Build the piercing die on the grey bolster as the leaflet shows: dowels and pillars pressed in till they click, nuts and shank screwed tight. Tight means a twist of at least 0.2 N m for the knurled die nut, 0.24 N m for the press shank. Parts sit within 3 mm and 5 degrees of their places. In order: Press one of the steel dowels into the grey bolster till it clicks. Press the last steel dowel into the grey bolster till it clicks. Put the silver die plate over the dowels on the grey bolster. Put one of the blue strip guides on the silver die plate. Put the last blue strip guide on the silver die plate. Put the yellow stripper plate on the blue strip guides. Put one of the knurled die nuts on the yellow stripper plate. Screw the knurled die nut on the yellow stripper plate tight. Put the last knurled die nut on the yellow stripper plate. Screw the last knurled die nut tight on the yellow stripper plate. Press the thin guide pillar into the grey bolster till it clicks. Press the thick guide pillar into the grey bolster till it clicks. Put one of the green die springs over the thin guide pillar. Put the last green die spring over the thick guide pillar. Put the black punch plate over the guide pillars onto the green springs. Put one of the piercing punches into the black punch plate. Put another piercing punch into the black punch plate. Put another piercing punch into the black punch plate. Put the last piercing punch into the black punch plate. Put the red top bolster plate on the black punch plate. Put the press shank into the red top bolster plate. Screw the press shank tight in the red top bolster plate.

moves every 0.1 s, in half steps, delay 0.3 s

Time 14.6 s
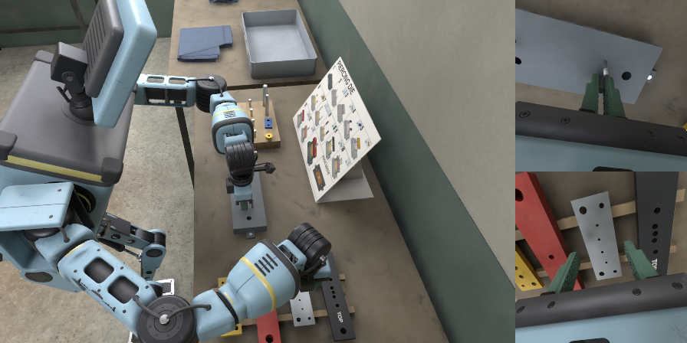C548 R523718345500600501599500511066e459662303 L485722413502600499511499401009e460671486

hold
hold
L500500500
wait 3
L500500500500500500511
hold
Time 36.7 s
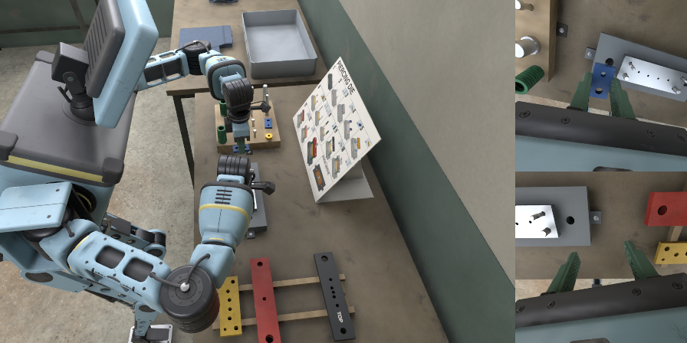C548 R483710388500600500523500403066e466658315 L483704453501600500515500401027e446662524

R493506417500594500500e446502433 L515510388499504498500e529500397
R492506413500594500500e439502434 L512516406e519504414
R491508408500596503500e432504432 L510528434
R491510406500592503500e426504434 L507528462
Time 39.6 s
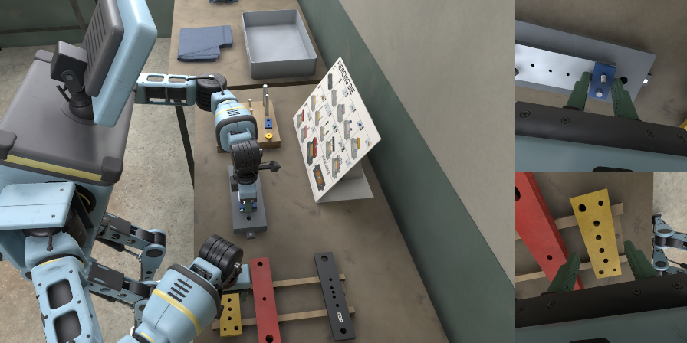C548 R478719339500600500401500489066e431661279 L488721413501600500511500401037e460669486

L502448506500504500500
L507428530500514500500
L511432569501530502500
L518454602501544502500e484472587
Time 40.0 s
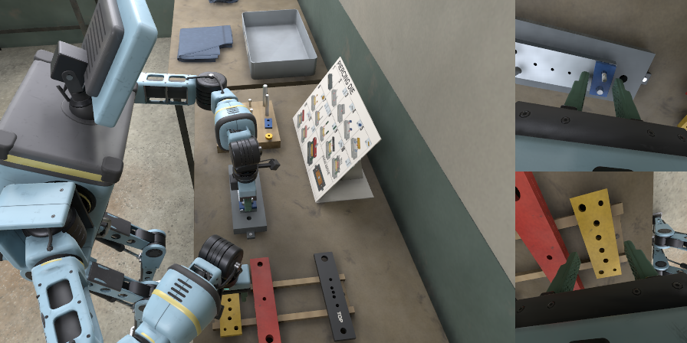C548 R478719339500600500401500489066e431661279 L488718414502600499510499401036e460668486

L522484623500556500500e476488599
L522506628500564500500e469502597
L522510628501570502500e462504592
L523510630501574502500e459504584
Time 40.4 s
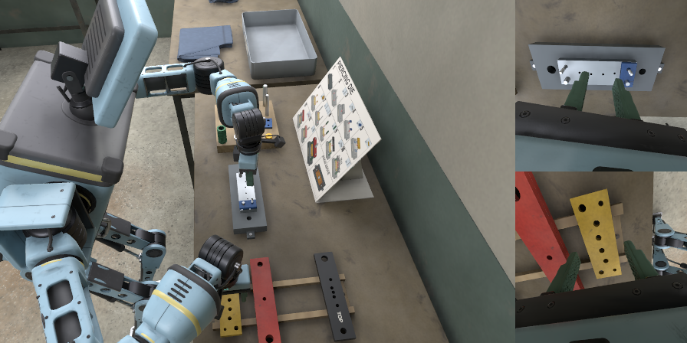C548 R478719339500600500401500489066e431662279 L491706430502600500485500401036e458661497

L523510630501576502500e455502580
L523510630500576500500
L522512628500574500500
L523510630500572500500
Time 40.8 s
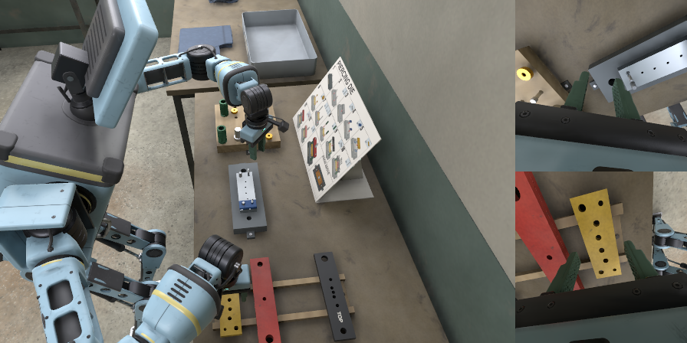C548 R478719339500600500401500489066e431662279 L496708458501600499438500422036e451662517

L523510627503568500500
L521512621503560500500e466496537
L519516609500548500500e472496529
L517522588500534500500
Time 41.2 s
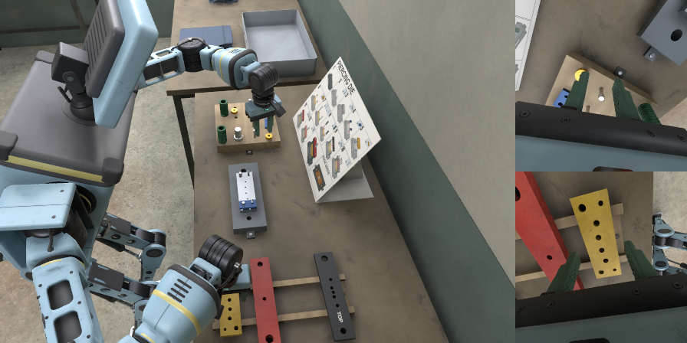C548 R478719339500600500401500489066e431662279 L501710486501600499406501465036e441663532

L511532559502522499500
L506528532502512499500
L502514512
hold
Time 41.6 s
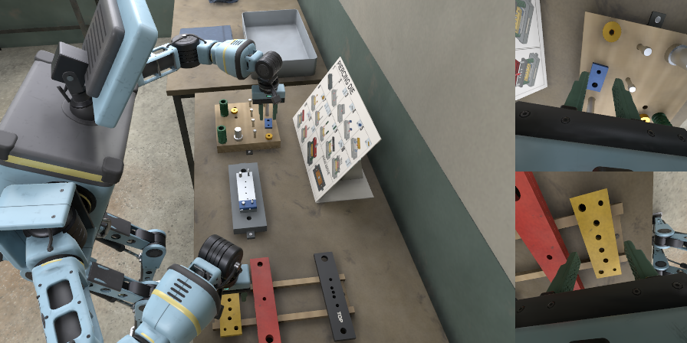C548 R478719339500600500401500489066e431662279 L505714507501600499400501496036e435663538

hold
L500500500
hold
L500506500500502500506
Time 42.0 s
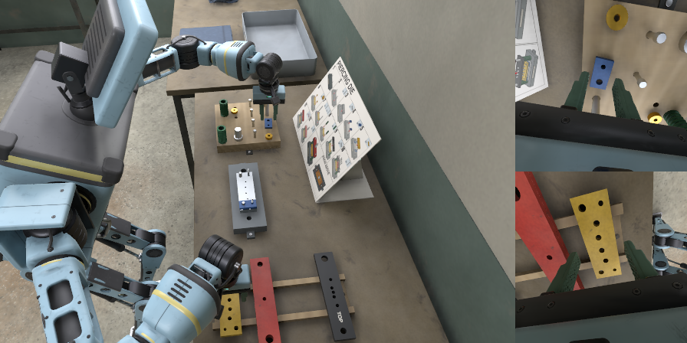C548 R478719339500600500401500489066e431662279 L506717509501600500400501499036e434665539

L500514500
L500524500500500500500
L500530497
L500526497
L500512500
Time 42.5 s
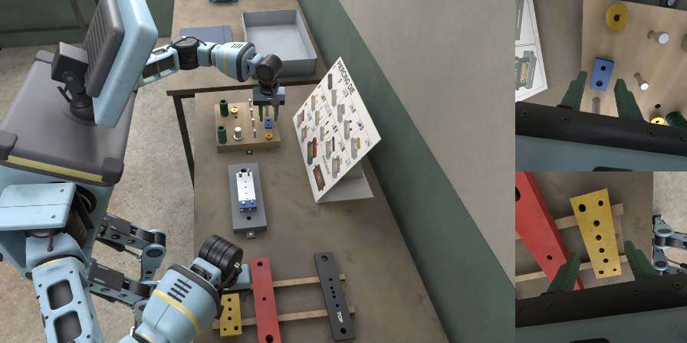C548 R478719339500600500401500489066e431662279 L506719510501600500400501500042e434665539

L500502500
hold
hold
L500500500500500500460
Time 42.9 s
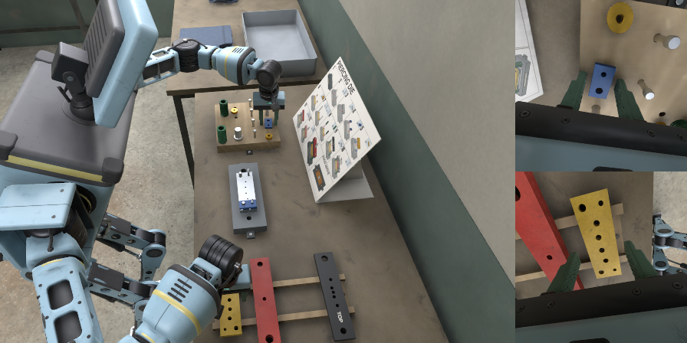C548 R478719339500600500401500489066e431662279 L506723509501600500400501500042e434668538

L500500500500500500460
L500500500500500500467
hold
L499486496500496500500
L497458487500490500500
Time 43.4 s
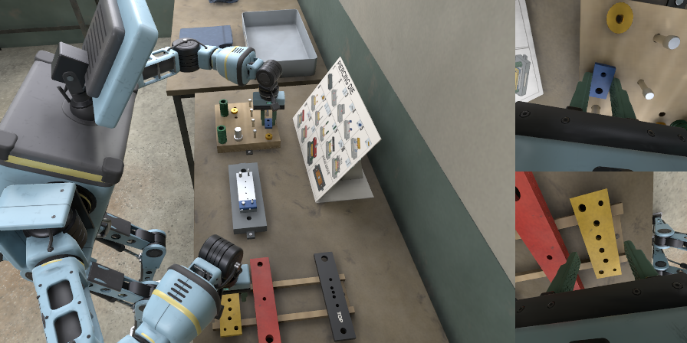C548 R478719339500600500401500489066e431662279 L506723509501600500400501500027e434668538

L489440459500472500500
L477444423500448500500e509478492
L469460401500432500500e517482486
L468476396498424501500e522490479
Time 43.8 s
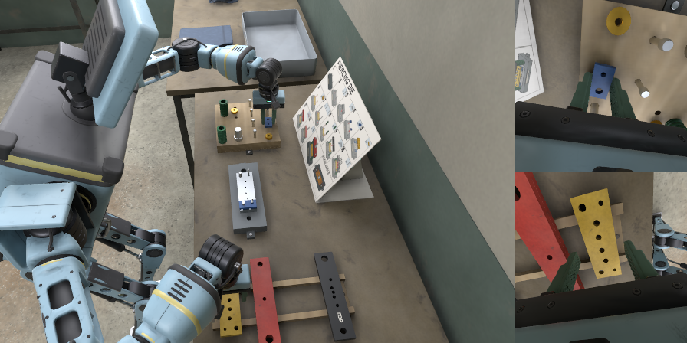C548 R478719339500600500401500489066e431662279 L506720508501600500400501496027e434666538

L469488398498420501500e526500472
L471488401498418501500e530502467
L470490402500418500500e530498467
L469490401500418500500e533498459
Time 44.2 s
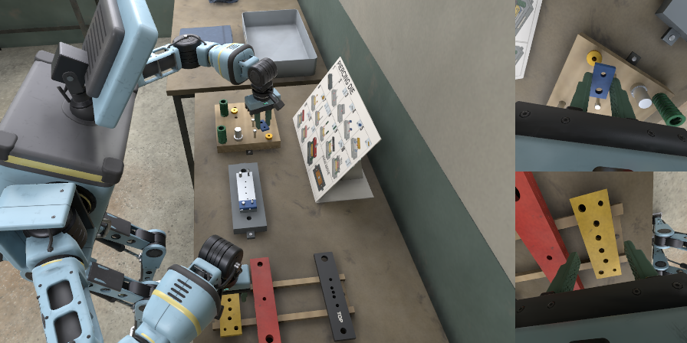C548 R478719339500600500401500489066e431662279 L499711489501600500412501452027e437663536

L467490399500418500500e537498451
L469490398498422501500e536496449
L469496401498432501500
L475504414500446500500
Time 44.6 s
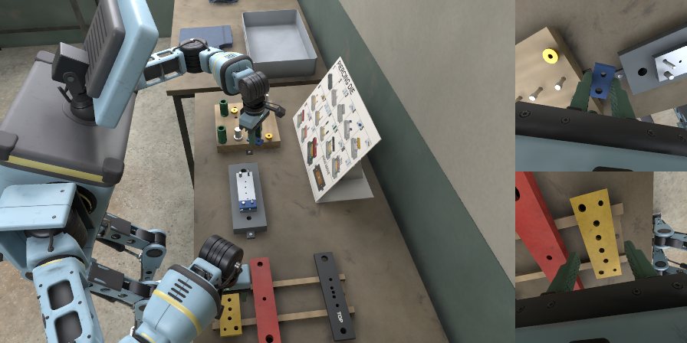C548 R478719339500600500401500489066e431662279 L493708468501600500455501411027e444663528

L480518439500466500500
L489524465500482500500
L496514485497492500500
hold
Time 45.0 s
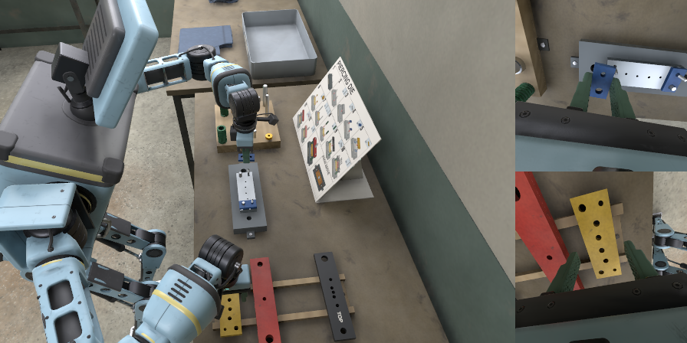C548 R478719339500600500401500489066e431662279 L486707448501600500503500400027e451662516

hold
hold
L500508500
L500516500502500499500
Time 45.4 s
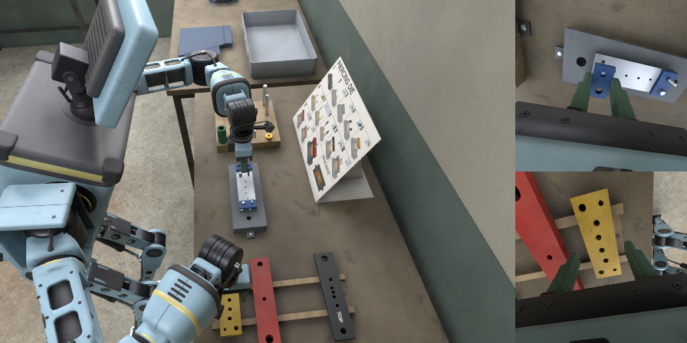C548 R478719339500600500401500489066e431662279 L484711443501600499511499401027e452665514

L500520500
L500522500
L500524500
L501524502
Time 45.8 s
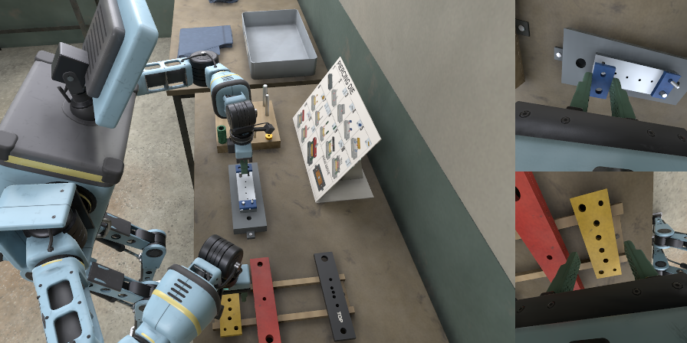C548 R478719339500600500401500489066e431662279 L484713443501600499511499401027e452666514

L500522500
L500522500
L500514500
L500508500
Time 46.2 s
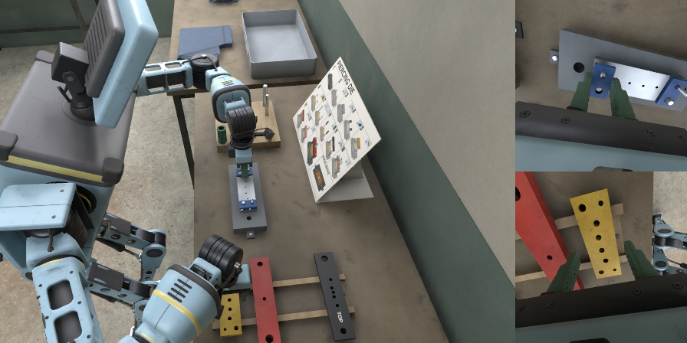C548 R478719339500600500401500489066e431662279 L484718443501600499511499401027e452668514

hold
hold
R500520500
R500540500
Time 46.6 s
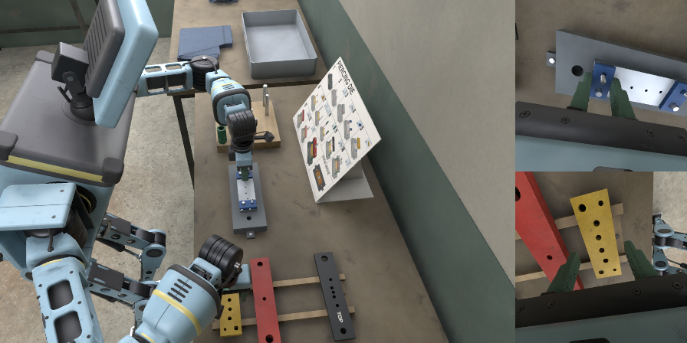C548 R478719339500600500401500489066e431662279 L485721443501600499511499401027e452670514

R500548500
R503540500
R500524500
hold
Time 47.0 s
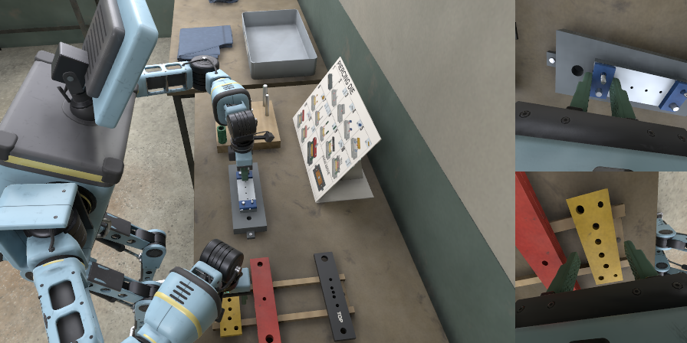C548 R478725339500600500401500489066e431663279 L484721443501600499511499401027e452670514

hold
R500500500
R500500500500500500460 L500502500500500500512
R500500500500500500460
R500500500500500500460 L500500500
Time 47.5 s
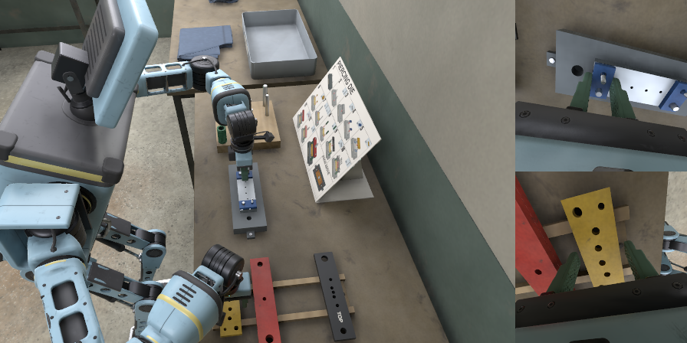C548 R478729339500600500401500489066e431665279 L484721443501600499511499401027e452670514

R500500500500500500460
R500496503500498500490 L501494502
R501474517500486500490e514486507 L502468506
R504450536500468500490 L507442518e498464513
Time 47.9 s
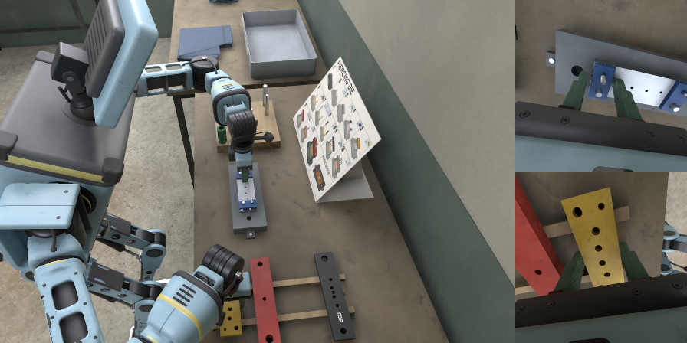C548 R478729339500600500401500489052e431665279 L484721443501600499511499401039e452670514

R509444563500446500500 L523438552e489460527
R507454583500430500500 L538454586e476472546
R508468590500422500500 L546474608e470488551
R508476584500420500500 L549488613e467492551
